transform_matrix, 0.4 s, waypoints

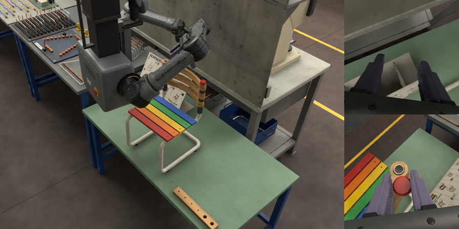R 393 12 551, -61 36 -71, 50 87 0, 30. L 639 155 324, 33 -16 -93, -41 -91 1, 55. Base. Camera -540 -1407 1593, 42 63 -66, 85 -53 3
right matrix: -0.614 0.499 -0.612 0.393 0.350 0.867 0.356 0.012 0.708 0.004 -0.706 0.551; gripper: 0.030
left matrix: 0.851 -0.407 0.332 0.639 -0.373 -0.914 -0.161 0.155 0.369 0.013 -0.929 0.324; gripper: 0.055
base: 0.000 0.000 0.000

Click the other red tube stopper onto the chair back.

right matrix: -0.612 0.499 -0.614 0.383 0.348 0.867 0.357 0.016 0.710 0.004 -0.704 0.550; gripper: 0.000
left matrix: 0.851 -0.407 0.333 0.640 -0.373 -0.913 -0.162 0.155 0.370 0.014 -0.929 0.324
